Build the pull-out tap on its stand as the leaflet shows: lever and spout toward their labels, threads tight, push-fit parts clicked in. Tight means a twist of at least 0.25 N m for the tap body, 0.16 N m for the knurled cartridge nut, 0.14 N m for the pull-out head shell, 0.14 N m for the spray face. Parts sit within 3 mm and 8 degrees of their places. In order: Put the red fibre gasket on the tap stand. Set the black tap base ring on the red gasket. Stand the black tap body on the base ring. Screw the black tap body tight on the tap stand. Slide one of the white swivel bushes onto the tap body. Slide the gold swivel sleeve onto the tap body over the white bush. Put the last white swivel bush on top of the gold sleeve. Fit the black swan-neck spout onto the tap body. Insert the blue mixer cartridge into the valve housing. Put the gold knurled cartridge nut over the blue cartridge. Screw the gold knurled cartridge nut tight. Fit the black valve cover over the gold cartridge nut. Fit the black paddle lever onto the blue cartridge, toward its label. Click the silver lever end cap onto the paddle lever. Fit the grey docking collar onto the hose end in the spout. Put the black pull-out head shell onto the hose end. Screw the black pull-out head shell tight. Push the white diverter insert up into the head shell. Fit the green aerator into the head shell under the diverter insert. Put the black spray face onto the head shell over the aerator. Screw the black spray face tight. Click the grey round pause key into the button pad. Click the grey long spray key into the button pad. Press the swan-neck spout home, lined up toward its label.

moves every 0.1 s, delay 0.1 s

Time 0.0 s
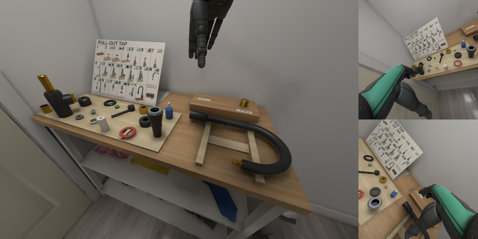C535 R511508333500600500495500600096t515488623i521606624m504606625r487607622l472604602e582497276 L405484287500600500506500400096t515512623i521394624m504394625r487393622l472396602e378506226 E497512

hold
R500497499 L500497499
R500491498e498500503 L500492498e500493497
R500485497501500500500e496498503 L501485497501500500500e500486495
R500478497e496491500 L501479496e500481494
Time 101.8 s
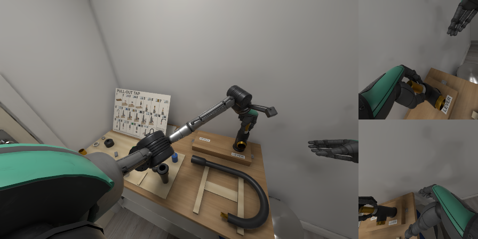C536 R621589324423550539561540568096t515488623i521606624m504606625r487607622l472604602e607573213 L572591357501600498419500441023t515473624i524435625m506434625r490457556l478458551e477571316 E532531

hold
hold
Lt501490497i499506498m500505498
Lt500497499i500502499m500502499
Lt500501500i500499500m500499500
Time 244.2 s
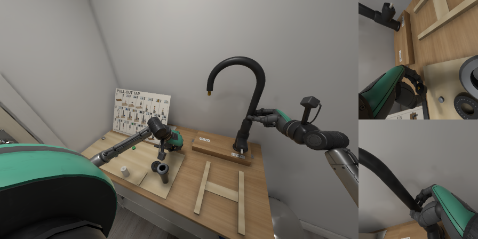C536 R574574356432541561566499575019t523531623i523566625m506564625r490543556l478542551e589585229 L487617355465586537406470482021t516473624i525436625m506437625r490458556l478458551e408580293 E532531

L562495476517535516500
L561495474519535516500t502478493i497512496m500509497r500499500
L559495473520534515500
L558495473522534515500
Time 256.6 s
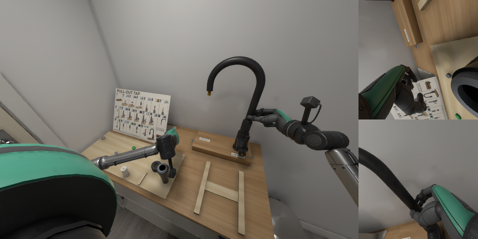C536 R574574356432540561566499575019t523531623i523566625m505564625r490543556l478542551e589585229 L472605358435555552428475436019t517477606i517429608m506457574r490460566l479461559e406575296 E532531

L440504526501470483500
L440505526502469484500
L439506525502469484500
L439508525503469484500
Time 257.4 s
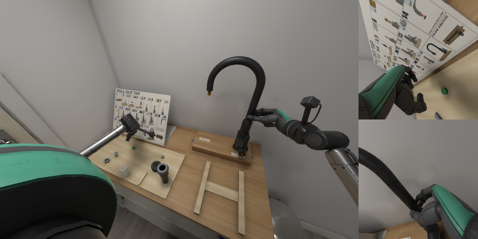C536 R574574356432540561566499575019t523531623i523566625m505564625r490543556l478542551e589585229 L422611376448585501501502400019t517477606i517429608m506457574r490460566l479461559e397575282 E532531

L437510522508470484500
L437510520508471484500e510509505
L438510519508472484500e509505509
L440511517508473484500e509502513
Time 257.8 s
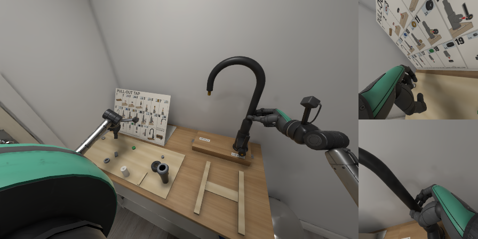C536 R574574356432541561566499575019t523531623i523566625m505564625r490543556l478542551e589585229 L393615385474596493548506412019t517477606i517429608m506457574r490460566l479461559e402580283 E532531

L445512514508476485500e508500514
L451512512507479487500
L460513510506483490500
L469515508505486492500
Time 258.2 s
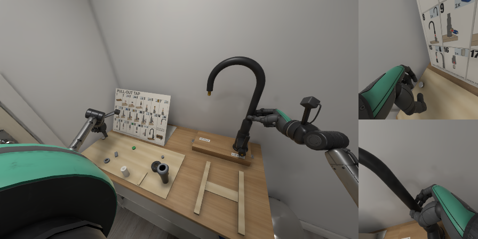C536 R574574356432541561566499575019t523531623i523566625m505564625r490543556l478542551e589586229 L373620390496600498573502432019t517477606i517429608m506457574r490460566l479461559e404579290 E532531

L480517505503491494500
L489517503502495497500
L496511502501498499500
L499505501
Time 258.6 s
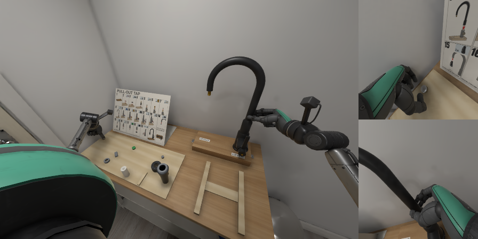C536 R574574356432540561566499575019t523531623i523566625m505564625r490543556l478542551e589586229 L367626392502600501579499439019t517477606i517430608m506457574r490460566l479461559e406578293 E532531

hold
hold
L500507501
L500513502i500498500
L500517502
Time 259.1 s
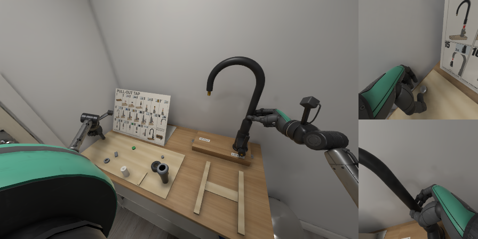C536 R574574356432540561566499575019t523531623i523566625m505564625r490543556l478542551e589586229 L367627392501600502580500439019t517477606i517430608m506457574r490460566l479461559e406579293 E532531

Rt504535482i497480492m500484493 L500517501498500500500i499497500
L499516500
L499514501
hold
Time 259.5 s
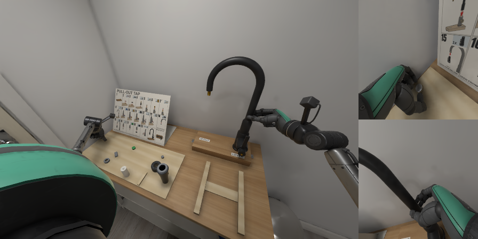C536 R573574356432540561566499575019t522531623i522566625m505564625r490543556l478542551e589586229 L367632393501600501580500439019t517477606i517430607m506457574r490460566l479461559e408579294 E532531

Ri499481493 L499505500
L499504500i499497501
Li499496501
Lt500498501i500501501
Lt500495501i500504501
Lt500495500i500505500
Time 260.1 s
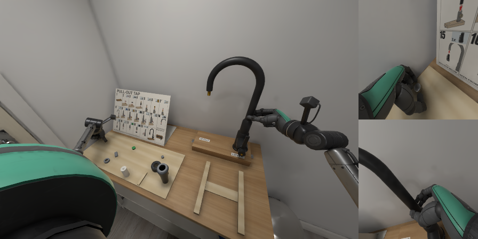C536 R573574356432540561566499575019t523531623i522566625m506564625r490543556l478542551e589586229 L367633393500600501579501439019t517477606i517430607m506457574r490460566l479461559e408579294 E532531

Li500505500
Lt500497500i500505500
Li500505500
Lt500498500i500505500
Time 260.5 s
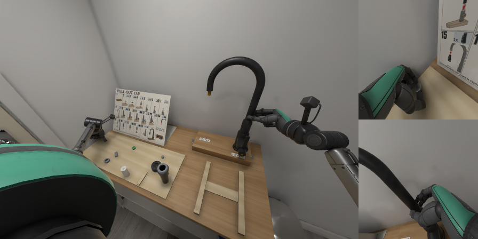C536 R574574356432541561566499575019t523531623i522566625m506564625r490543556l478542551e589585229 L367633393501600501580500440011t517472606i518435608m506457574r490460566l479461559e408579295 E532531

Lt500497500i500505500
Lt500499499i500501499r500500499
Lt501497498i501503498m500500497r500500497l500500498
Li501504498
Lt501496499i501505499m500500497r500500497l500500497
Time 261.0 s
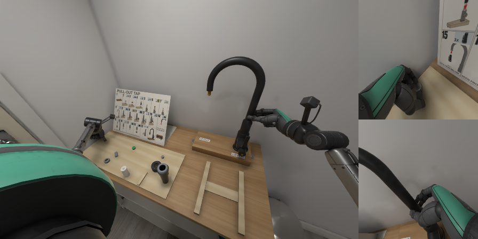C536 R574574356432541561566499575019t523531623i522566625m506564625r490543556l478542551e589585229 L367633393501600501580500440008t518470606i518437607m506457572r490460564l479461558e408579295 E532531

Lt500497499m500500497r500500497
Lm500500497r500500497l500500498
Lm500500497r500500497l500499498
hold
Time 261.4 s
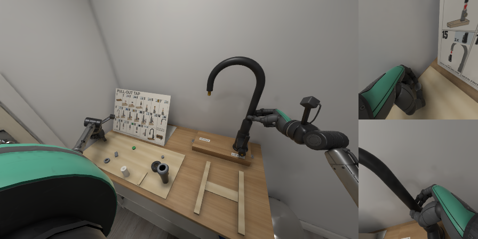C536 R574574356432541561566499575019t523531623i522566625m506564625r490543556l478542551e589585229 L367633393501600501580500440008t518470606i518437607m506457569r491460561l479460556e408579295 E532531

Lm500500497r500500497l500499498
hold
Lm500500497r499499498l500499498
L502501500
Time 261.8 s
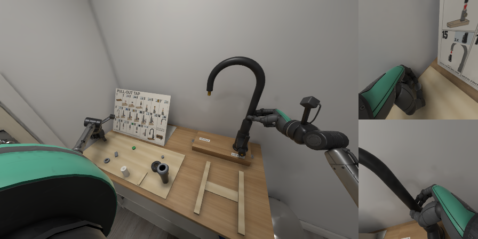C536 R574574356432541561566499575019t523531623i522566625m506564625r490543556l478542551e589585229 L367633393501600501580500440007t518469606i518437607m506456565r490460558l478459553e408579295 E532531

L502499500
L502495500m500499499r500499499l500500499
L502492500
L501489501
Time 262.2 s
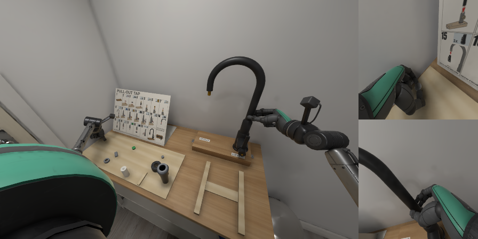C536 R574574356432541561566499575019t523531623i522566625m506564625r490543556l478542551e589585229 L367632392501600500580499440008t518469606i518437608m506456563r490459557l478458552e408579294 E532531

L501488501i501506498m500499499r500498499
L500491500
hold
hold
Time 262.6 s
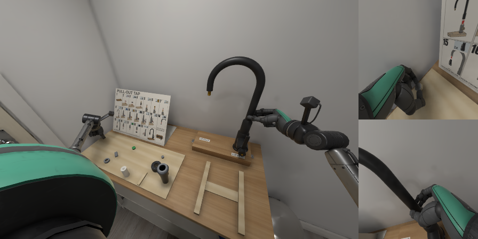C536 R574574356432541561566499575019t523531623i522566625m506564625r490543556l478542551e589585229 L368628392501600500580499439008t518469606i518438608m506455562r490457556l478458551e407578294 E532531

hold
hold
Rt503535482
L500501501
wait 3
L509494499498504502500t500495498i501508496m500500501r500500501
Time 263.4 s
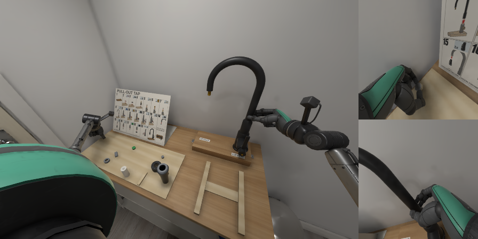C536 R574574356432541561566499575019t522531623i522566625m505564625r490543556l478542551e589585229 L368628392501600500580499439008t518469606i518438608m506455562r490457556l478458551e407578294 E532531

L520489497496509504500t500493497i502510495
L531488494494514507500
L539490492493518509500t500491496i502511494r500500499
L548492490492522510500m500500499e492503484
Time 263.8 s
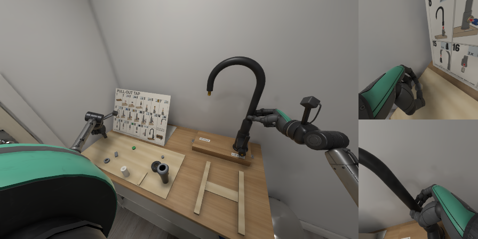C536 R574574356432541561566499575019t522531623i522566625m505564625r490543556l478542551e589585229 L375624391495600496572500431008t518469606i519438608m506455563r490457556l478458551e406580291 E532531

L555492489491526511500
L560492487490528513500
L563492486490530514500
L565492484490531514500
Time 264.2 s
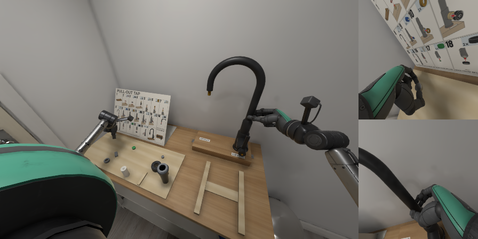C536 R574574356432541561566499575019t522531623i522566625m505564625r490543556l478542551e589585229 L399620385472595489539501408008t517469606i519438608m506455562r490457556l478459551e402580284 E532531

L565493483491531514500
L565493482492531514500e493489505
L565493482493531513500e494487509
L564494481494531514500
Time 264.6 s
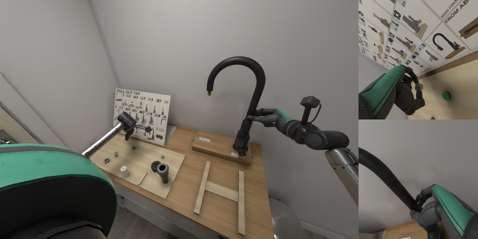C536 R574574356432541561566499575019t522531623i522566625m505564625r490543556l478542551e589585229 L421617379452587494501494400008t517469606i519438608m506455562r490457556l478459551e400578285 E532531

L563494480495531514500
L563495480496531514500
L563495479497531514500
L562495479499531514500
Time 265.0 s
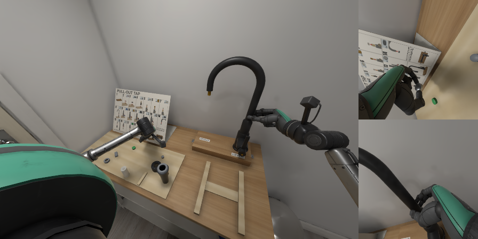C536 R574574356432541561566499575019t522531623i522566625m505564625r490543556l478542551e589585229 L450614371435574517456482412008t517469606i519438608m506455562r490457556l478459551e403574293 E532531

L562495478500531514500
L562496478501530514500
L561496478501530515500t502491496
L560496477502530515500
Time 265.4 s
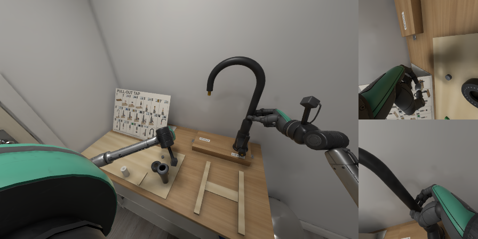C536 R574574356432541561566499575019t522531623i522566625m505564625r490543556l478542551e589585229 L476611362434559547428469438008t517469606i519438608m506455562r490457556l478459551e412579299 E532531

L559496477504530515500
L558497476505529515500
L558498476506529515500
L557498475507529516500
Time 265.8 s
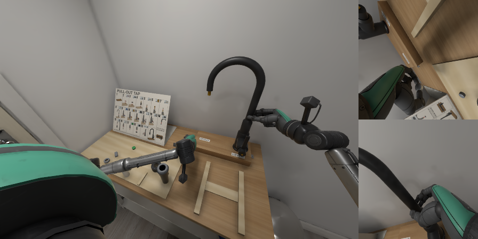C536 R574574356432541561566499575019t522531623i522566625m505564625r490543556l478542551e589585229 L501609353449542575417454469008t518469607i519438608m506455562r490457556l478459551e426585303 E532531

L556498475507530516500
L555498474508530515500
L554498474509530515500
L553498473510530515500
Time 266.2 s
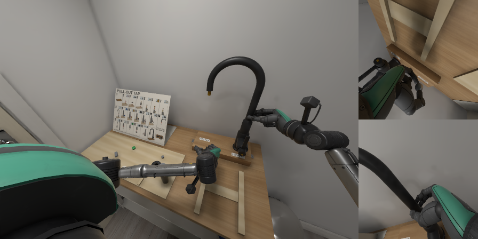C536 R574574356432541561566499575019t522531623i522566625m505564625r490543556l478542551e589585229 L523608345474525593421439494008t518469607i519438608m506455562r490457556l478459551e435588305 E532531

L551498474511529515500
L546499477510527513500
L541499482509525511500
L535499488508521510500
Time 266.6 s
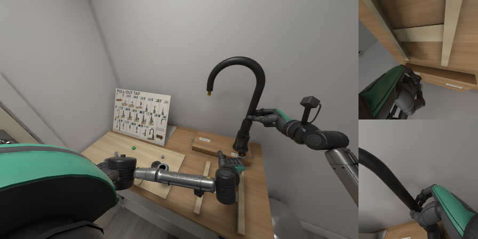C536 R574574356432541561566499575019t522531623i522566625m505564625r490543556l478542551e589585229 L546606334510508599438423513008t518469607i519438608m506455562r490457556l478459551e447588307 E532531

L530499494507517508500
L523499502505512505500
L516500508502507503500
L508500507501503501500
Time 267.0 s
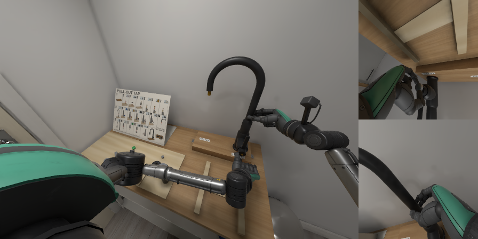C536 R574574356432541561566499575019t522531623i522566625m505564625r490543556l478542551e589585229 L560605332535500594452414518008t518469607i519438608m506455562r490457556l478459551e455585310 E532531

hold
L500500500500501500500
Le500497503
hold
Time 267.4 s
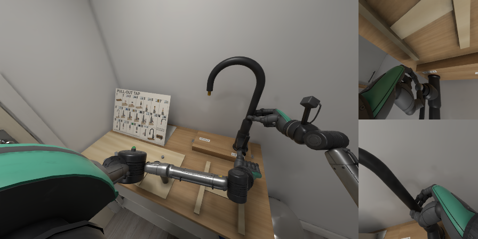C536 R574574356432541561566499575019t522531623i522566625m505564625r490543556l478542551e589585229 L562605332537500593453414519008t518469607i519438608m506455562r490457556l478459551e455585311 E532531

hold
L501499502500498500500
L502499504
L502499505500498500500
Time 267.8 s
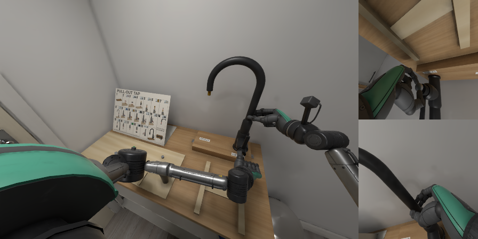C536 R574574356432541561566499575019t522531623i522566625m505564625r490543556l478542551e589585229 L562605333536500593453414518008t518469607i519438608m506455562r490457556l478459551e456584311 E532531

L501500505t502491497
L501500504
L502500504
L502500505
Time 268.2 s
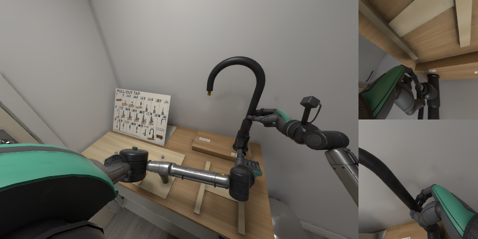C536 R574574356432541561566499575019t522531623i522566625m505564625r490543556l478542551e589585229 L563605334535500594453414517008t518470607i519438608m506455562r490457556l478459551e456584311 E532531

hold
L501499505
hold
hold
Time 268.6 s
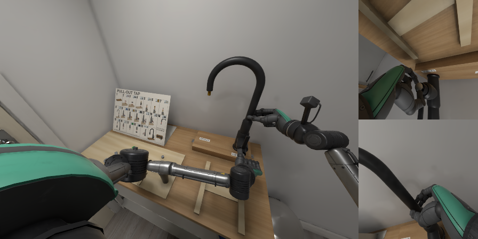C536 R574574356432541561566499575019t522531623i522566625m505564625r490543556l478542551e589585229 L563605335535500594453414518008t518470607i519438607m506455562r490457556l478459551e457584311 E532531

hold
L500500504t502489495i501513494m500500501r499500500
L501500506t503481490i503519488r500500501l501500501
L502500508t503476486i505523484
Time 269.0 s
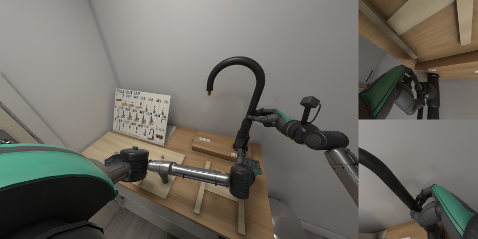C536 R574574356432541561566499575019t522531623i522566625m505564625r490543556l478542551e589585229 L564605336534500594453414517008t518469606i518439607m506455563r490457556l478459551e457584311 E532531

L502500510t503476487
L503500512i505523487r500500499l500500499
L503500513500500500500
L503500514t502476487m500500499
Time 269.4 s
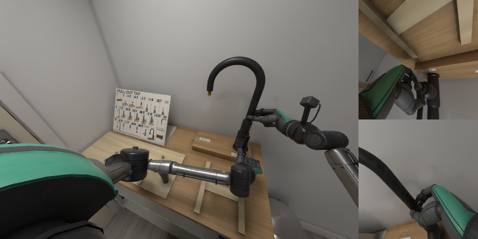C536 R574574356432541561566499575019t522532623i522566625m505565625r490543556l478542551e590585230 L564605336535500594453414518007t519469605i518439605m506455563r490457557l479459552e458584312 E532531

hold
L504501515
hold
hold
hold
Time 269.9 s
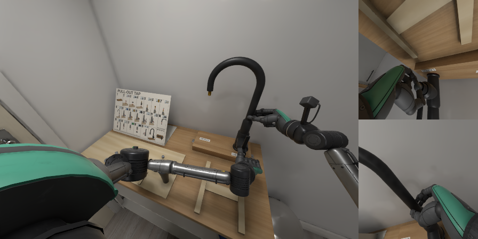C535 R574574357432541561566499575019t522532623i522567625m505565625r490543556l478542551e590586230 L565605337535501594453414518006t519468605i518439605m506455562r490457556l478459551e458584312 E532531

L501500509
L499500505
L498500501
L498501499
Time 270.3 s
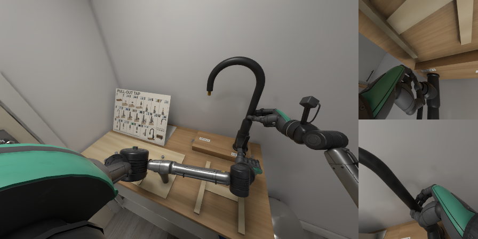C536 R574574356432541561566499575019t522532623i522566625m505565625r490543556l478542551e589586229 L564605336535500594453414518006t519468605i518439606m506455562r490457556l478459551e457584312 E532531

L498501499
hold
Lt502476485i505524484
hold
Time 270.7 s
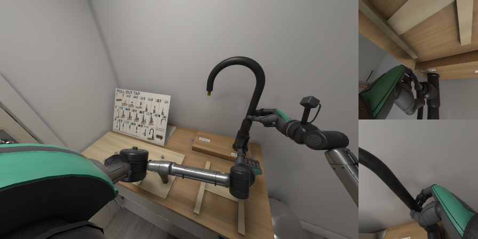C536 R573574356432541561566499575019t522531623i522566625m505564625r490543556l478542551e589586229 L563605335535500594453414518006t518468606i518439608m506455562r490457556l478459551e457584311 E532531

hold
L500500502t503480488i504521487
L500500503t503484491i503518490
L501500505t503486492i503516491
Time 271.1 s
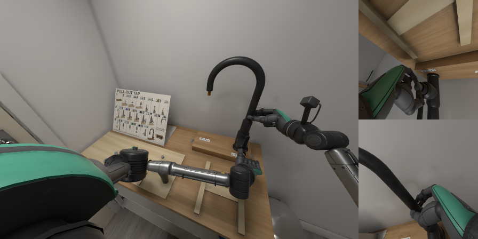C536 R574574356432541561566499575019t522531623i522566625m505564625r490543556l478542551e589585229 L563605335535500594453414518006t517468606i518439608m506455562r490457556l478459551e457584311 E532531

Lt502488493i502514492
Lt502489494i503513494
L500500503t502492496i502510496l500499500
L500500502
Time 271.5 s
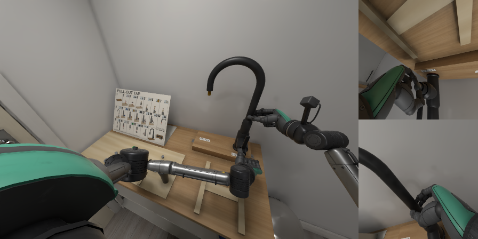C536 R574574356432541561566499575019t522532623i522566625m505564625r490543556l478542551e589585229 L564605336535500594453414518007t518468606i518438607m506455562r490457556l478459551e457584312 E532531

hold
Lt501492496
hold
Lt501494497i501508497
Lt500498499i500503499
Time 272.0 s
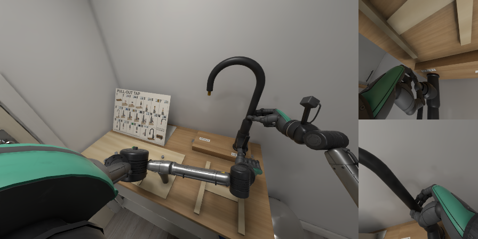C536 R574574356432541561566499575019t522531623i522566625m505564625r490543556l478542551e589585229 L564605336535500594453414518007t518469606i518438607m506455562r490457556l478458551e457584312 E532531

Lt500501500i500499500
hold
Lt500502500i500499500
Lt500503500i500498500
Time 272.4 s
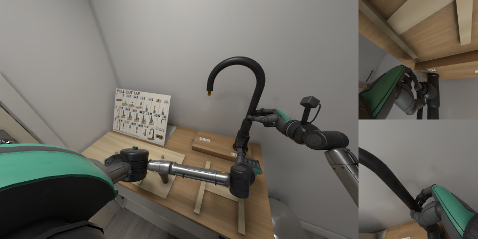C536 R574574356432541561566499575019t522531623i522566625m505564625r490543556l478542551e589585229 L564605336535500594453414518009t518470606i518437607m506455562r490457556l478458551e457584312 E532531

Lt499506501i499495500m500501502r500501502l500501501
Lt499506501i499494501m500501505l501503503
Lt499505501i499494502m500500506r500502506l501503504
Lt499502500i499495502m500500506r500501504l501501505
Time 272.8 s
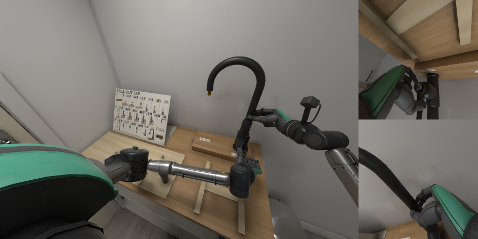C536 R574574356432541561566499575019t522531623i522566625m505564625r490543556l478542551e589585229 L564605336535500594453414518015t518475606i518434606m506456565r490458557l478459552e457584312 E532531

Lt500499500i499495503m500500506l500500503
Li500500501m500501505r500500502l500500502
Lt500499500i500502500l500500502
L499500498i500502499r500500502
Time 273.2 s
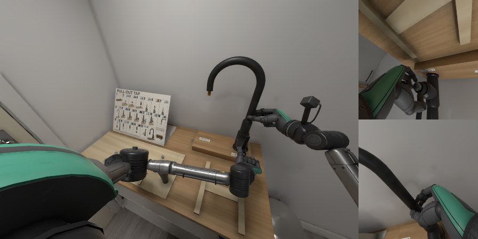C536 R574574356432541561566499575019t522531623i522566625m505564625r490543556l478542551e589586229 L564605336535500594453414518018t517476607i517429609m506456573r490459562l478461557e457584312 E532531

L497500495r500500502l500500502
L496500493
L497500492r500500502l501500501
L497501493
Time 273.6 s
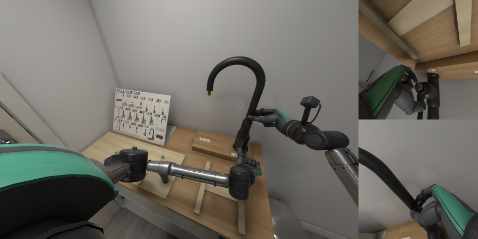C536 R574574356432541561566499575019t522531623i522566625m505564625r490543556l478542551e589585229 L563605334535500594453414518017t517475607i517431608m506457574r490459564l478461559e456584311 E532531

L498500494r500501501
L498500497
hold
hold
